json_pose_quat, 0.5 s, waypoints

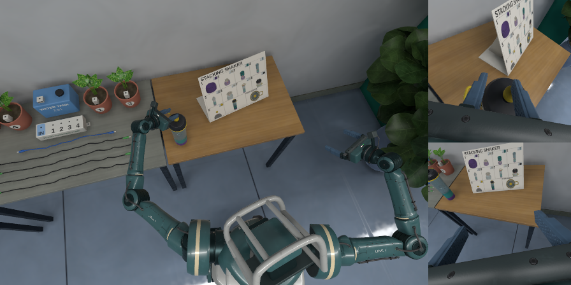R 476 -350 1221, 63 53 -57, 65 -76 0, 110. L 640 374 1091, 64 -52 -57, -61 -79 3, 40. Base. Camera 48 186 2194, 38 -2 -93, 3 -100 3
{"right": {"position": [0.476, -0.350, 1.221], "rotation": [0.159, -0.831, -0.307, -0.435], "gripper": 0.110}, "left": {"position": [0.640, 0.374, 1.091], "rotation": [0.161, 0.839, -0.280, 0.437], "gripper": 0.040}, "base": [0.000, 0.000, 0.000]}

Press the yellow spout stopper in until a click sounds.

{"right": {"position": [0.481, -0.347, 1.219], "rotation": [0.159, -0.833, -0.307, -0.432]}, "left": {"position": [0.632, 0.353, 1.118], "rotation": [0.149, 0.850, -0.294, 0.412]}}
